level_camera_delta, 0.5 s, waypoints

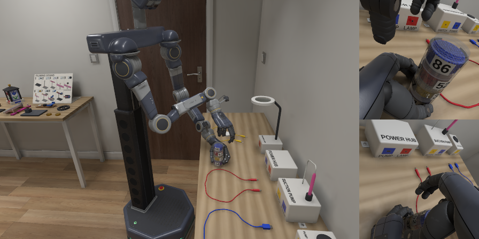R 206 588 1020, 0 100 0, 55 0 -83, 66, tips 14 6 124, 24 87 125, 7 87 126, -10 41 60, -22 41 54. L 168 709 982, -22 58 -78, -96 0 27, 43, tips 16 -17 124, 24 -74 125, 7 -75 125, -10 -43 56, -22 -42 51. Base. Camera 729, -2 42 91, 100 5 0

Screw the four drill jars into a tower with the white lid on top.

R572538625499415500501t501500500i500501500m500501500r500499507l501498505 L501501501500500500485t503469492i498517496m499516495r500500500l501500500 B500500500
